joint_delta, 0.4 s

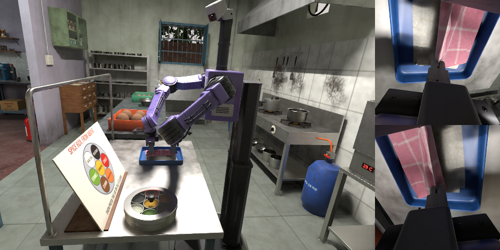R joints 86 -7 57 75 -62 -89 -80, 426 22 63, 1 -31 -95, -16 94 -31, 2. L joints 52 36 83 123 -116 -80 126, 297 2 64, 9 -28 -95, 15 -94 29, 3. Torso joints 842. Base. Camera 188 1157 573, 2 -96 -28, -100 -4 6

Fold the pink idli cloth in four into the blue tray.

R472449491435507482505501 L483547490511457561461501 T497 B500500500
